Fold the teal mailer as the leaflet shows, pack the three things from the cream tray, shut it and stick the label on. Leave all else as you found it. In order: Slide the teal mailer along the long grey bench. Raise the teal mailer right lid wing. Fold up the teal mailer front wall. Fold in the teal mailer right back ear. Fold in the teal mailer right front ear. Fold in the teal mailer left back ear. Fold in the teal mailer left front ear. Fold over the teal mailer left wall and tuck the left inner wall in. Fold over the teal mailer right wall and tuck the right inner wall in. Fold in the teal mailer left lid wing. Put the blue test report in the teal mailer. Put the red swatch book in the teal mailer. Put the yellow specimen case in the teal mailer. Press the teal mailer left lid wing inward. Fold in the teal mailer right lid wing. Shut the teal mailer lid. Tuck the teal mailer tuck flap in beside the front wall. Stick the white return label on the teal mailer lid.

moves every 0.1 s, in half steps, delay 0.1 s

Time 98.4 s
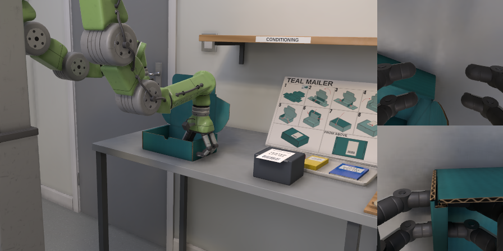C513 R508605569498600503420497559006t519488626i518510626m482510625r482488626e464544505 L458579632519598495521501598049t518533631i518467631m482468631r482532632e398530576

L551502471500496500500
L525504459509480497500
L494510441521464495500
Ri500485489r500517489 L483512436524458492500
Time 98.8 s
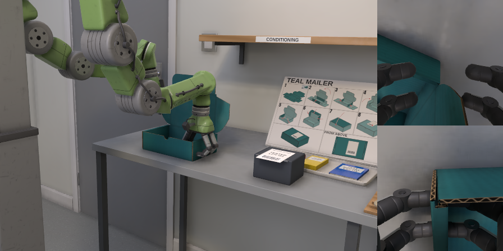C513 R508605569498600503420497559006t519488626i518510626m482510625r482488626e464544505 L467580626520598498516499599049t518533631i518467631m482468631r482532632e401530573

L490510447520462492500
L500506468512476493500r500499499
hold
hold
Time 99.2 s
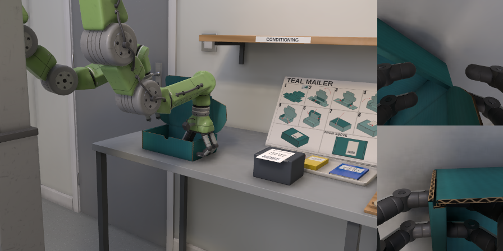C513 R508605569498600503419497559006t519488626i518510626m482510625r482488626e464544505 L465581616523596517490485598049t518533631i518467631m482468631r482534632e393540558

Lr500497499
L501504496500498500500
L505514475506480494500
L511524452512456486500r500497499
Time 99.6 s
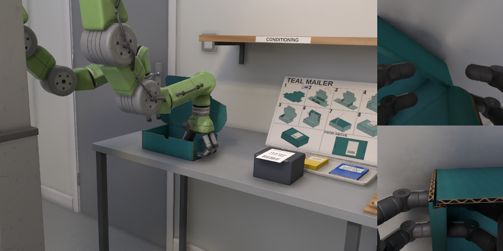C513 R508605569498600503419497559006t519488626i518510625m482510625r482488626e464544505 L465582616524596518489485598049t518533631i518467631m482468631r482534631e392540558

L523520448513442480500r500497499
L537510460513440477500
L555498472506448480500r500497500
L567492480502460482500
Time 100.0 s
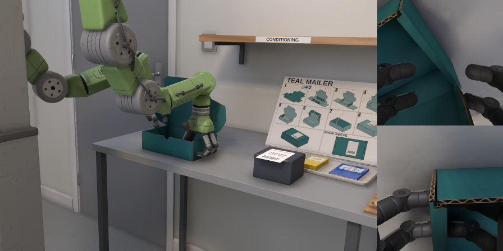C513 R508605569498600503419497559006t519488626i518510625m482510625r482488626e464544505 L470584608526590534453481586049t518533631i518467631m482468631r482533631e388544549

L576490491497470486500
L577492501495476489500
L564494512494482491500
Ri500485491 L547498520497488493500
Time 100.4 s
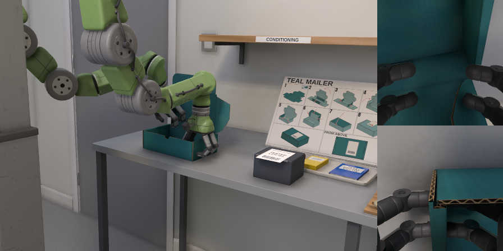C513 R508605569498600503420497560006t519488626i518510625m482510624r482488626e464544505 L484583606526588540432488572049t518533631i518467631m482468631r482533631e399541551

L532502521498494496500r500496499
L522502517
L512500511
L503498502r500498500
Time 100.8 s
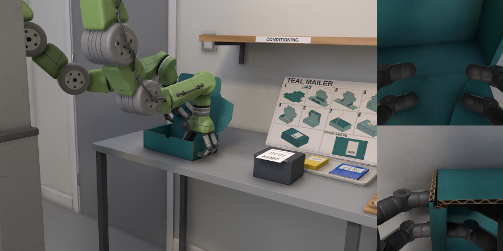C513 R508605570498600503420497560006t519488626i518510625m482510624r482487626e464544505 L492583610526588540427491568049t518533631i518467631m482468631r482531630e406538554

L485500487
L467500473502504501500r500499501
L453500473502510504500
L446500480504516508500r500500501
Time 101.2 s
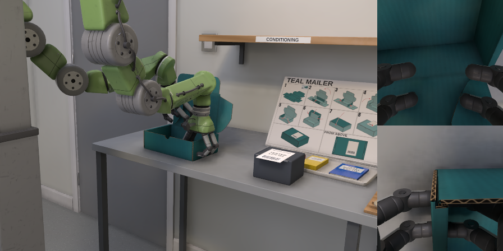C513 R508605570498600503420497560006t519488626i518510625m482510624r482487626e464544505 L490583608526588540427491568049t518533631i518467631m482468631r482531631e403539553

L441500494506518509500
L441500506506518509500
L448498516502522511500r500501500
L453498516501526513500
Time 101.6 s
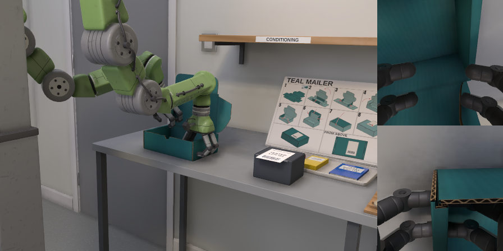C513 R508605570498600503420497560006t519488626i518510626m482510624r482488626e464544505 L478583606526588540437485576049t518533631i518467631m482468631r482531632e393543549

L450498502499522512500
L440500481499516509500
L432498461499508504500
L427500451
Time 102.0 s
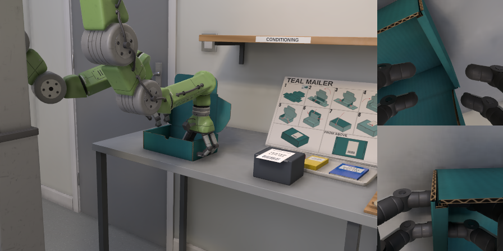C513 R508605570498600503420497560006t519488626i518510626m482510624r482488626e464544505 L468583606526590536450481585049t518533631i518467631m482468631r482532632e386545548

L451500462
L480500484
hold
hold
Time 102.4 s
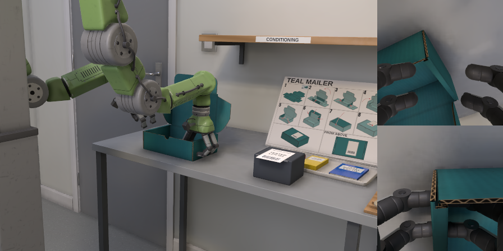C513 R508605570498600503420497560006t519488626i518510626m482510625r482488626e465544505 L457582599526590535451480585049t518533631i518467631m482468631r482532632e376547542

hold
hold
L498500499
L498502499
hold
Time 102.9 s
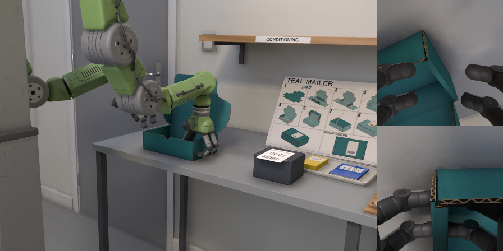C513 R508605570498600503420497560006t519488626i518510626m482510625r482488626e465544505 L458583599525590535451480585049t518533631i518467631m482468631r482532632e376547542

hold
hold
R494510494t500505498i500491496m500492496r500510495 L463486526497520505500
R494506494t500501500i500499500m500499500r500502500 L426472552493540507500
R494504494t500499500i500501500m500501500r500499500 L405464566492548509500
